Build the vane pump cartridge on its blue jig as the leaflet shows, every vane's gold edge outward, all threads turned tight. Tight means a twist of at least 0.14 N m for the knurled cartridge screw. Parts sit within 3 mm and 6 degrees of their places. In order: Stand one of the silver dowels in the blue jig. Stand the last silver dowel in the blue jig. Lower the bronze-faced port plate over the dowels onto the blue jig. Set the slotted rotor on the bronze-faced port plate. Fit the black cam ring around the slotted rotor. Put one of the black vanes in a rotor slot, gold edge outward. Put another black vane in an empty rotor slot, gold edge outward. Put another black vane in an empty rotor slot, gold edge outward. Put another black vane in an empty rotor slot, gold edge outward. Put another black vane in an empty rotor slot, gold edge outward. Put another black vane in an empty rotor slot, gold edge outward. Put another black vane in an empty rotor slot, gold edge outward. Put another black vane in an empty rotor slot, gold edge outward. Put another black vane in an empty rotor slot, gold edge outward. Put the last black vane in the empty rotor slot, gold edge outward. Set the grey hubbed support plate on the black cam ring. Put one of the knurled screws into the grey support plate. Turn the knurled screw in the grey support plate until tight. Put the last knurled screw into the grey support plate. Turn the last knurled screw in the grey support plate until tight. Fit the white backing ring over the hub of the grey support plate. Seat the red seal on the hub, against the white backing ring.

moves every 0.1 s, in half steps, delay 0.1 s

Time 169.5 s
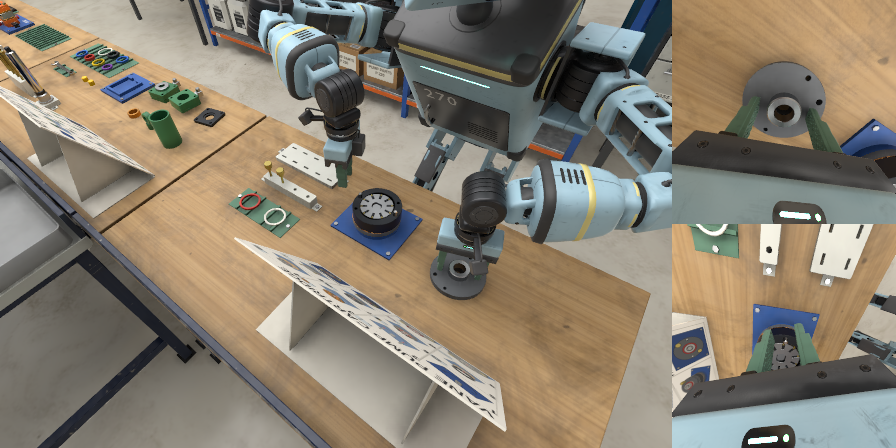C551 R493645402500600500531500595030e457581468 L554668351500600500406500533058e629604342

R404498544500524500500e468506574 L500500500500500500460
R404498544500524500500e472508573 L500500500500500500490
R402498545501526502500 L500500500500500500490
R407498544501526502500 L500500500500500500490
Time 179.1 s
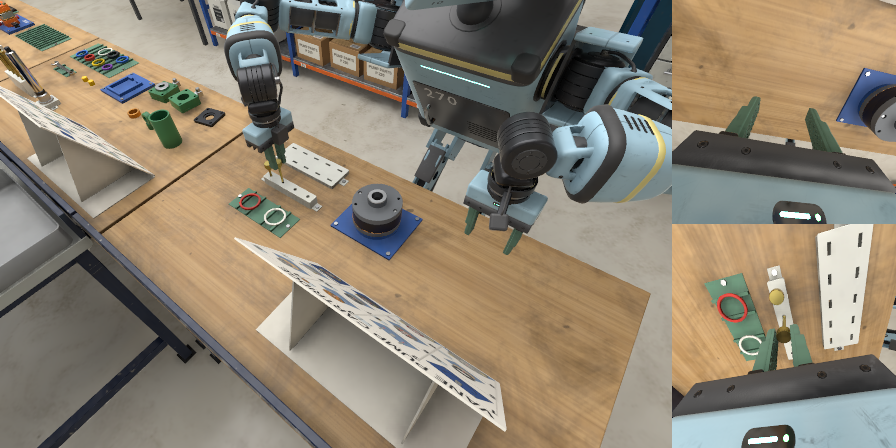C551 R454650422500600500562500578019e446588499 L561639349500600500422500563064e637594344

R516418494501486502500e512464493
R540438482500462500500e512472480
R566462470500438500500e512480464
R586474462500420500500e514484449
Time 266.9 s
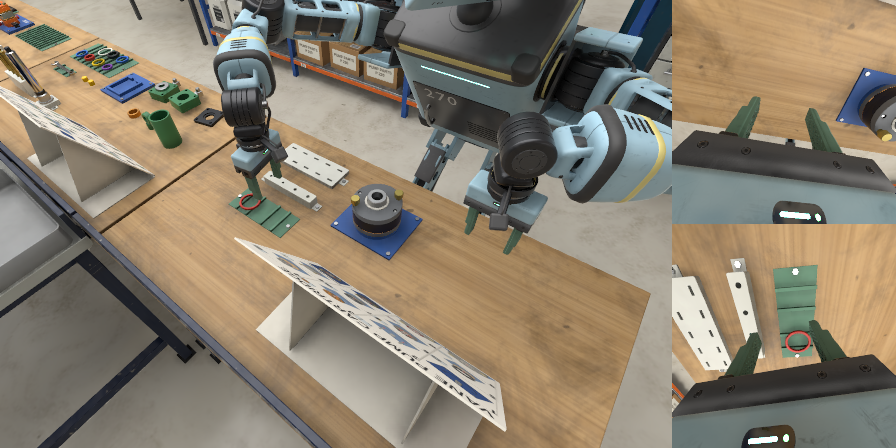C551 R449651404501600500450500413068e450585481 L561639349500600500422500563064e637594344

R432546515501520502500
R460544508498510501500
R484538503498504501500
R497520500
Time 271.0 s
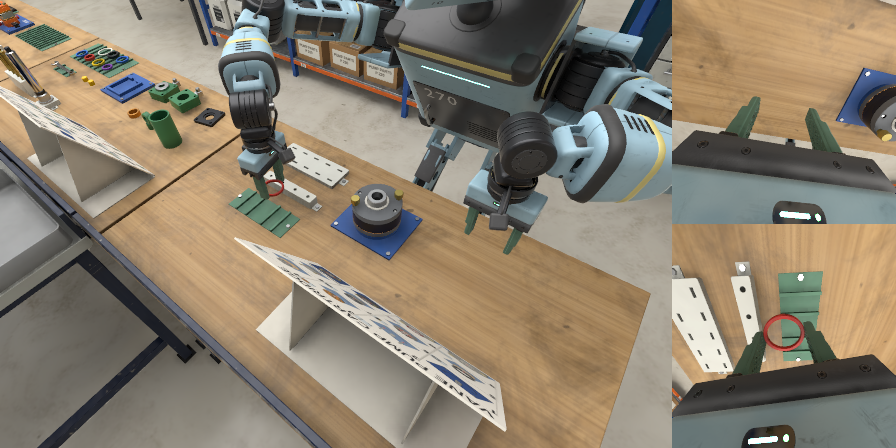C551 R454652404499600500455500411054e451584480 L561639349500600500422500563064e637593344

R599460477500474500500
R599460475499472498500
R597464476500472500500
R600472476500472500500
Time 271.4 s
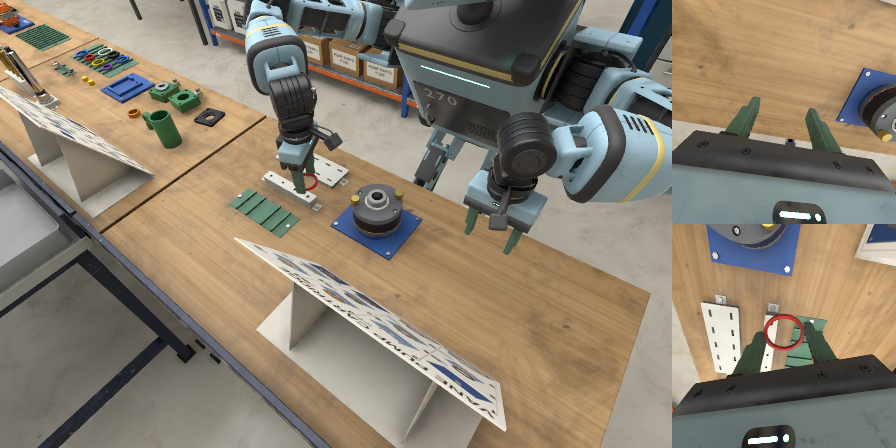C551 R476643399500600500475500403054e456578473 L561639349500600500422500563064e637594344

R604482475500472500500
R604494475502470499500
R602504475500470497500e543492446
R584514479499476498500
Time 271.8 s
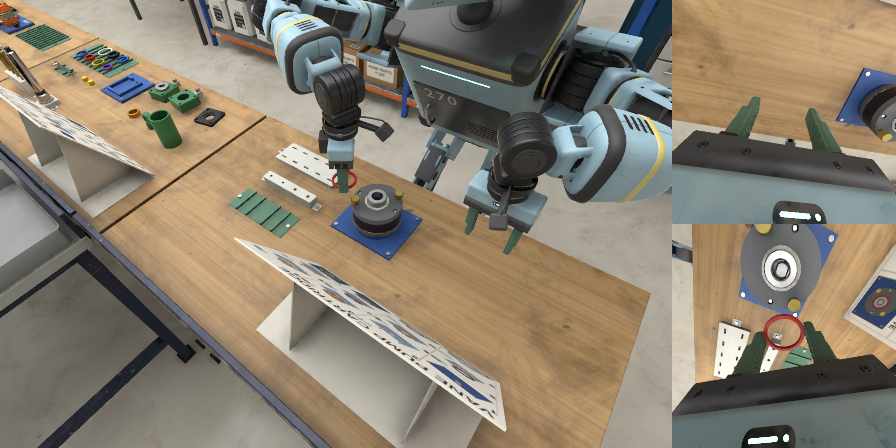C551 R495639394499600500494500400054e464575462 L561639349500600500422500563064e637594344

R562522484500482500500
R538532492500490500500
R515532496499496498500
R503520500
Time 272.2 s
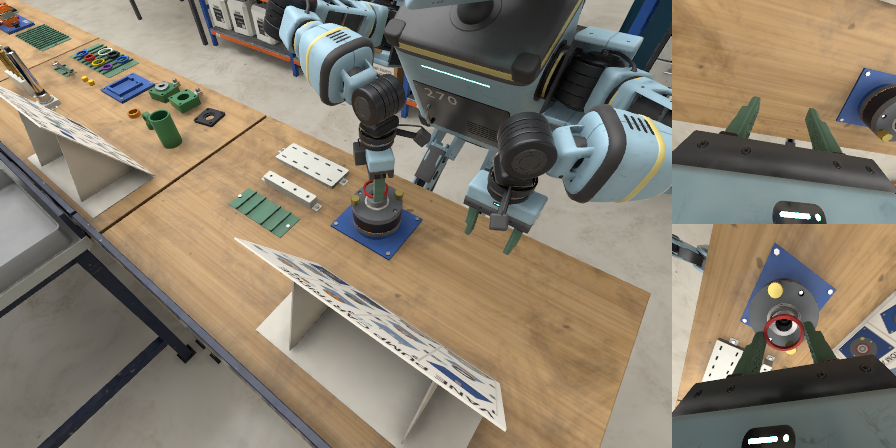C551 R513643390500600500511500401054e471576453 L561639349500600500422500563064e637593344

hold
hold
hold
hold
hold
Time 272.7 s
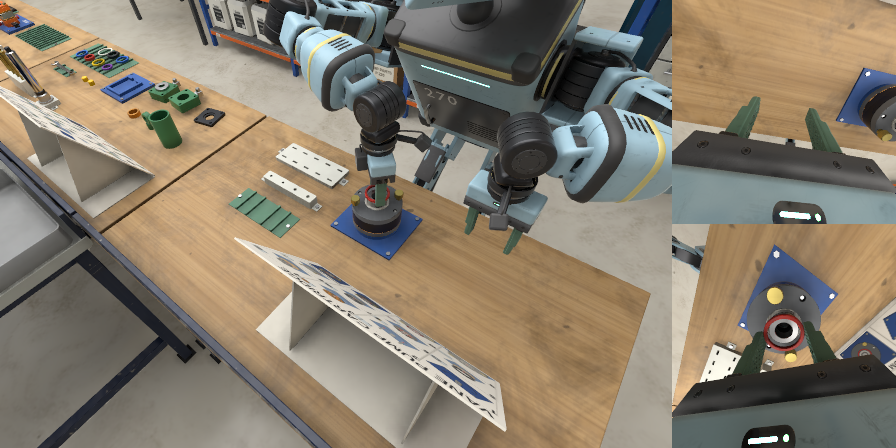C551 R513646390500600500511500401054e470577453 L561639349500600500422500563064e637593344

hold
R500502500
R500504500
R500508500
R500508500
R500508500
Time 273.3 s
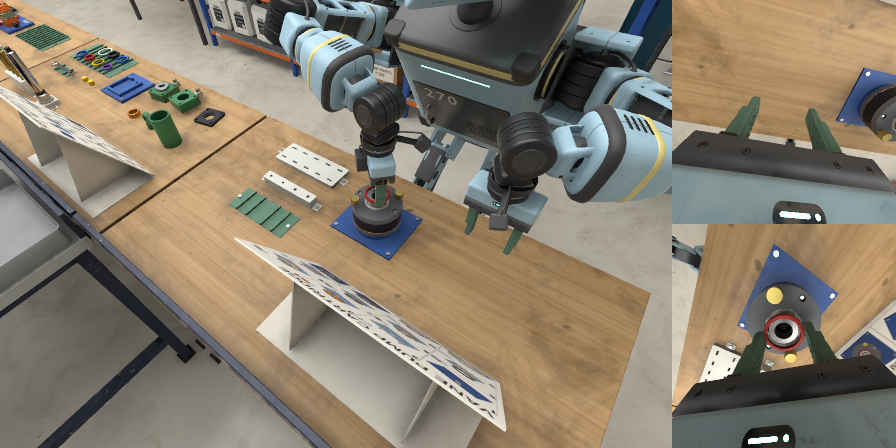C551 R513647390500600500511500401054e470577453 L561639349500600500422500563064e637593344

R500510500
R500508500
hold
hold
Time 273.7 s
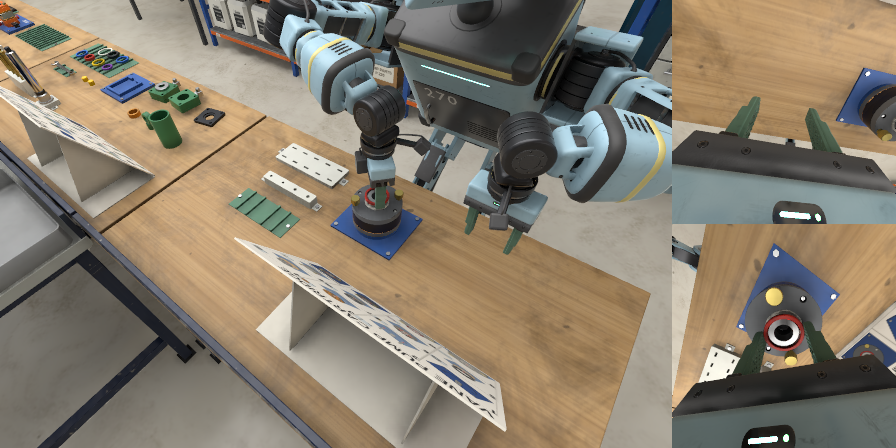C551 R513648390500600500511500401054e470578452 L561639349500600500422500563064e637593344

R500500500
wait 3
R500500500500500500510
R500500500500500500506
hold
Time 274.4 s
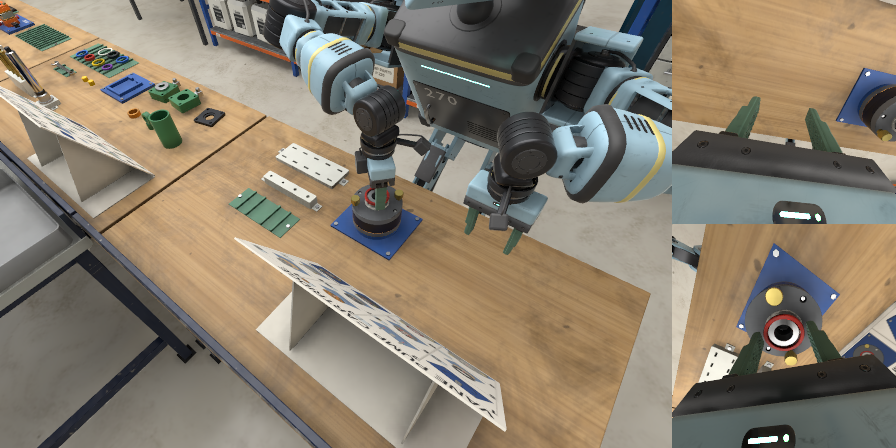C551 R513648390500600500511500401061e470578452 L561639349500600500422500563064e637593344

hold
hold
R500496500
R500492500
R500488500
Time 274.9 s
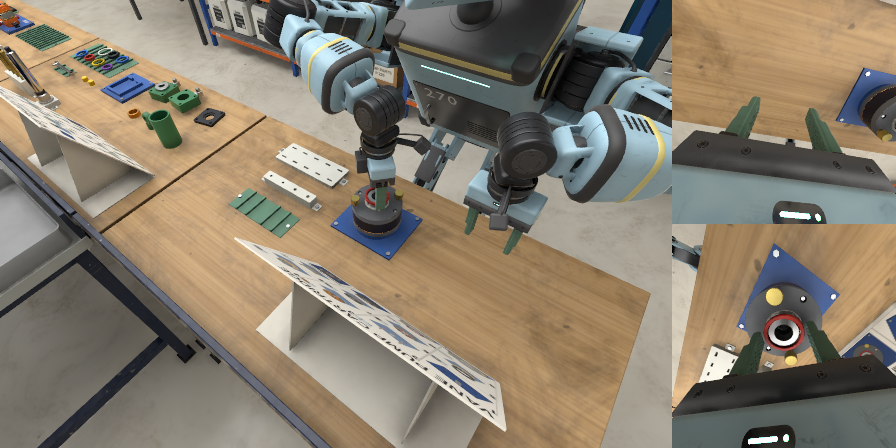C551 R513648390500600500511500401060e470578452 L561639349500600500422500563064e637593344

R500488500
hold
hold
R500500500500500500488
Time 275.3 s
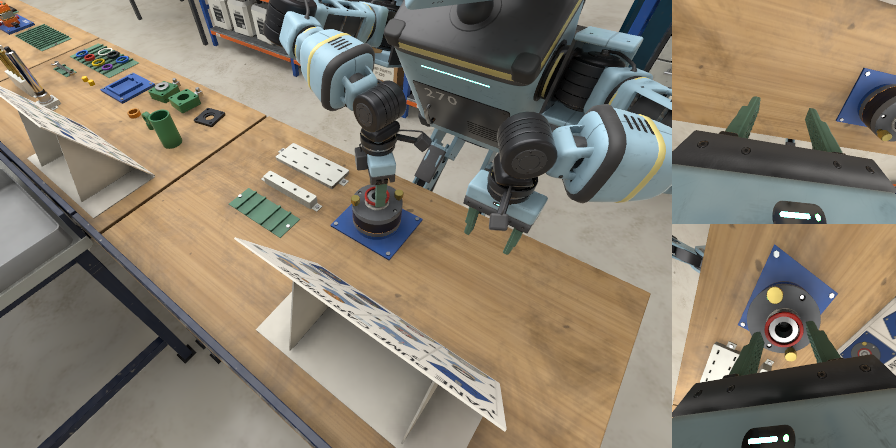C551 R513646390500600500511500401060e470577453 L561639349500600500422500563064e637593344

hold
hold
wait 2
R500506500
R500512500
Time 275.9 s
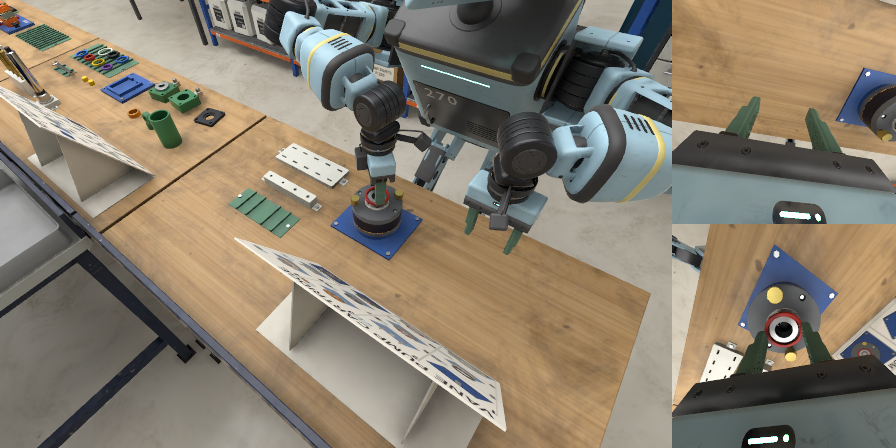C551 R513646390500600500511500401048e470577453 L561639349500600500422500563064e637593344

R500516500
R500520500
R500528500
R500528500
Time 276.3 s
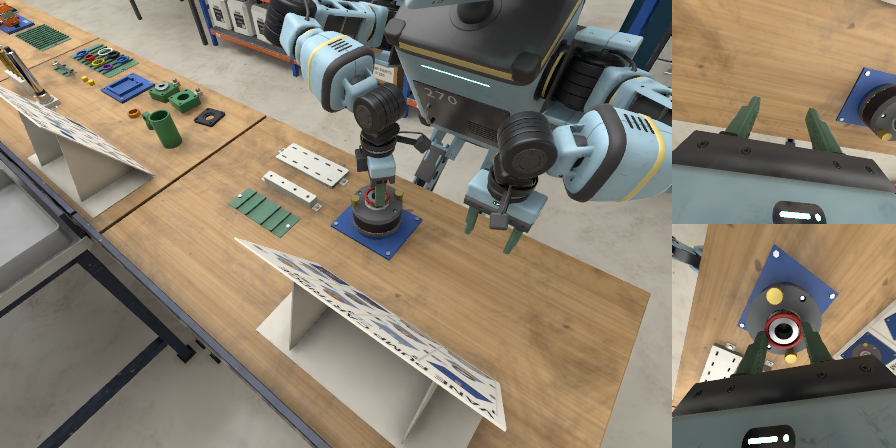C551 R513648390500600500511500401048e470578452 L561639350500600500422500563064e637593344

R498528501
R498526501
R498528501
hold
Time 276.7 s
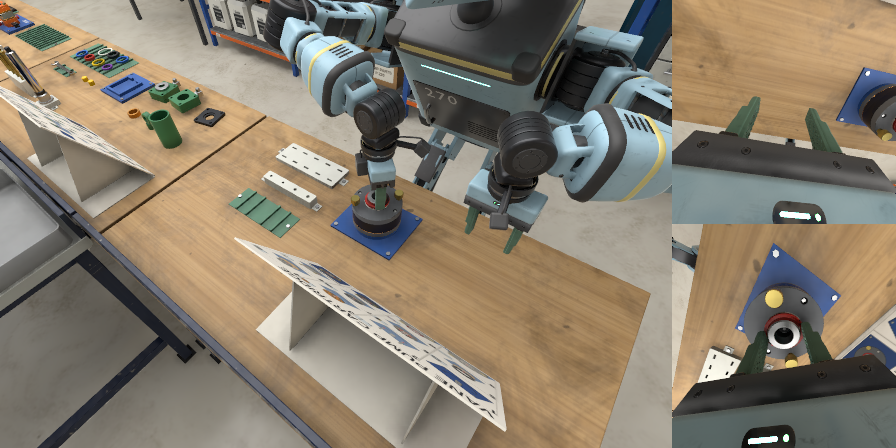C551 R513650390500600499511499401048e470579452 L562639350500600500422500563064e637593344

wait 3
R498514501
R498496501
R494462502
R490426506498500501522
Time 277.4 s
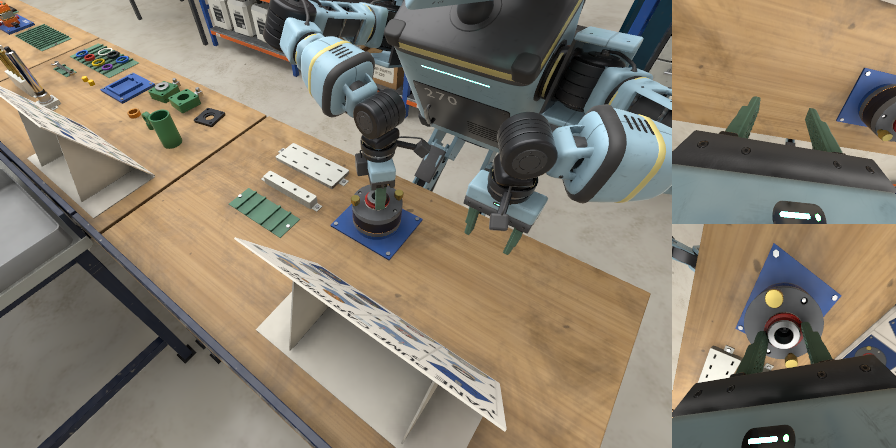C551 R513650390500600500511500401048e470579452 L561639349500600500422500563064e637594344

R477418519
R465428530
R467450525
R477470516
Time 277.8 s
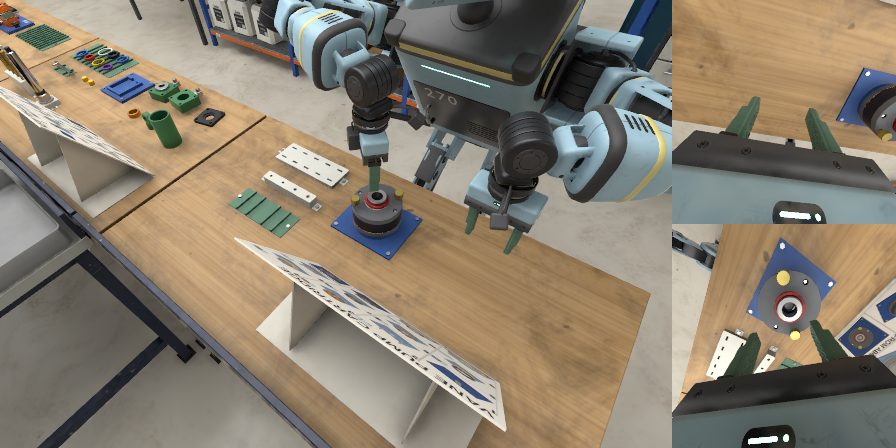C551 R509635393500600499511499401070e467572459 L562639349500600500422500563064e637593344

R491486508
hold
hold
hold
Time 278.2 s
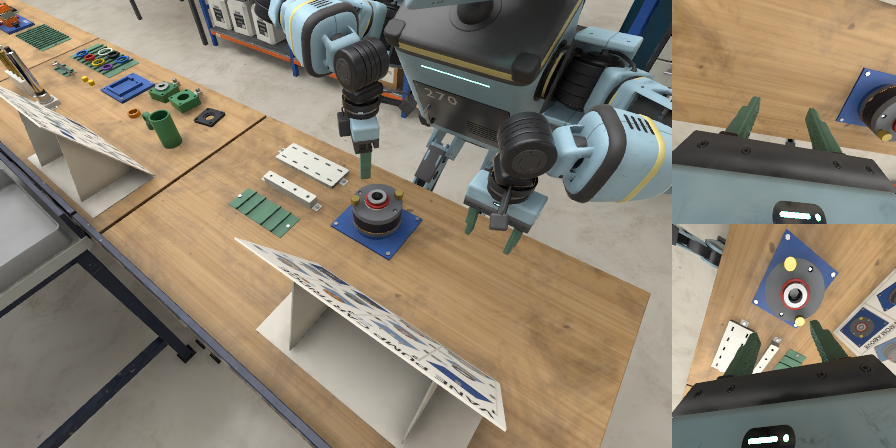C551 R505629396500600499511499401070e466570463 L561639349500600500422500563064e637593344

hold
hold
hold
hold
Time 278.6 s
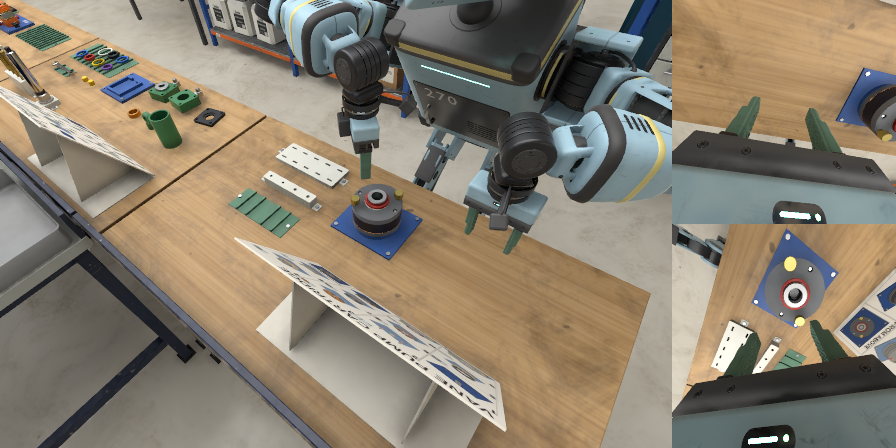C551 R505629396500600500511500401070e466570463 L561639349500600500422500563064e637593344

hold
hold
hold
hold
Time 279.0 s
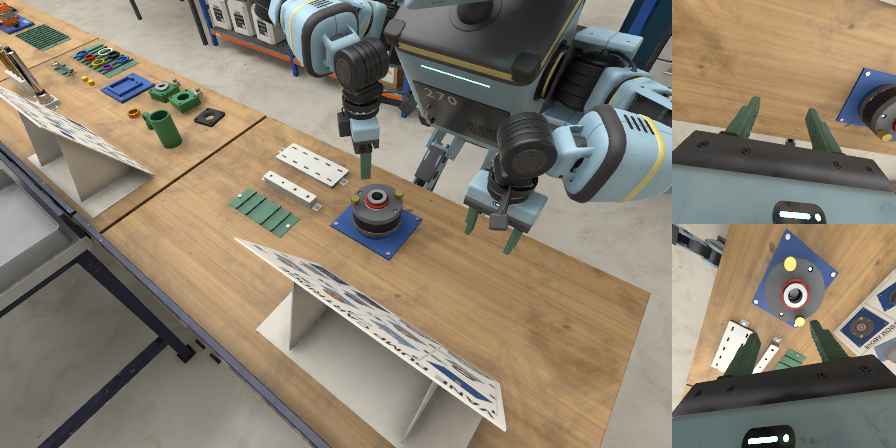C551 R505629396500600500511500401070e466570463 L561639349500600500422500563064e637593344

done
